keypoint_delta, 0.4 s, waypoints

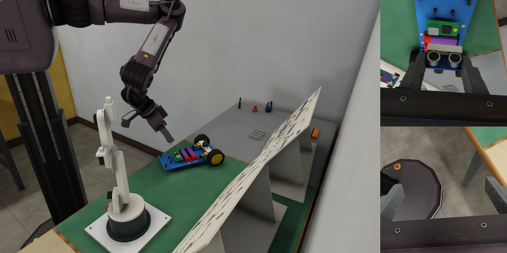R -547 399 474, 55 77 33, 51 0 -86, 110. L -81 418 748, 47 86 18, -37 1 93, 45. Base. Camera 546, 0 45 89, 100 0 0

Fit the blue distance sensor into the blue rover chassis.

R498500499501501500501501500 L499531497503499491496499508 B500500500
